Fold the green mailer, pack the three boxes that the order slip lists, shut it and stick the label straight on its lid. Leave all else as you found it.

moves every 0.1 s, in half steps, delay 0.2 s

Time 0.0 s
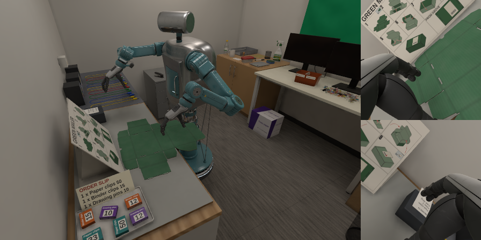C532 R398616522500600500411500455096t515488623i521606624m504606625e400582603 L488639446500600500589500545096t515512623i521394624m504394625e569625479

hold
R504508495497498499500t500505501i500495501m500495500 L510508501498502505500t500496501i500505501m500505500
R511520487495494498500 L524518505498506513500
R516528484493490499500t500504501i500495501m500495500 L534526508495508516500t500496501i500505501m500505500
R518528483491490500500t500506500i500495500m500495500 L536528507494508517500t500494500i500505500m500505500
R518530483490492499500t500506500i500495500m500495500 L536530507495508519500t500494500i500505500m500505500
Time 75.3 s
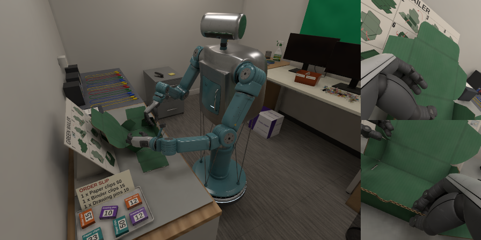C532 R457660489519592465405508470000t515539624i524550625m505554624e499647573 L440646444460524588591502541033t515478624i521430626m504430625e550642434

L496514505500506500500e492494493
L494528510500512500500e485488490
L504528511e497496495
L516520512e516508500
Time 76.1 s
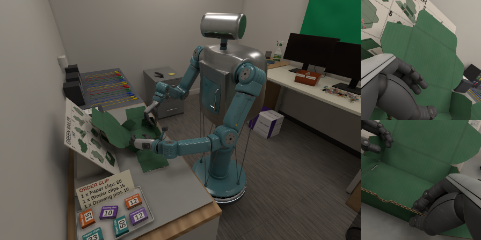C532 R457660489519592465405508469000t515539624i524550625m505554624e499647573 L445651448464524590593502536033t515478624i521430626m504429625e554643434

L530510517m499500500
L529514518
L521516513499502503500
L512516509498504508500
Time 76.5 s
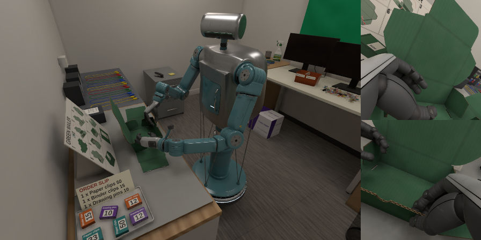C532 R457660489519592465405508469000t515539624i524550625m505554624e499647573 L451652452464524590593503536034t515478624i521430626m505429625e561647435

L505516504497504511500
L500518504495504512500
Rt504526489i495485493 L498518508498504508500
Rt503520492i496488494m500492496 L497516511500502504500t497500500
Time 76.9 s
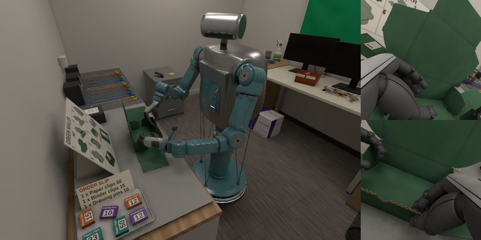C532 R456660489519592465405508470000t515539624i524550625m505554624e499647573 L453654453464524590593512534033t518477624i521430626m504429625e562648437

R503508501t501507498i498496498m500497499 L496518514t495501501
R503506501t499499500i499500500m500501500 L496518514500502500500t493501501
R503504501t500498500i500501500m500501500 L497518511500502500500t492501500
R504500500t500497500m500501499
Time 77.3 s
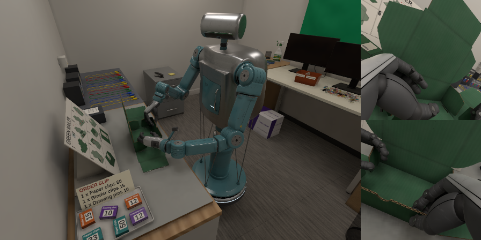C532 R456660489519592465405508470000t516539624i524552625m504556624e499647573 L452654455465525590593514533032t520477625i521430626m504429625e561648438

R504496500t500497500i500501499m500501499 Lt491501499
R502492499t500494500i500506499m500505499 Lt491502499m499501501
R499478498t500490500i500513499m500512500 L503516501503500501500
R499464498t500489500i498516499m500514501 L503516501t492504499m499501500
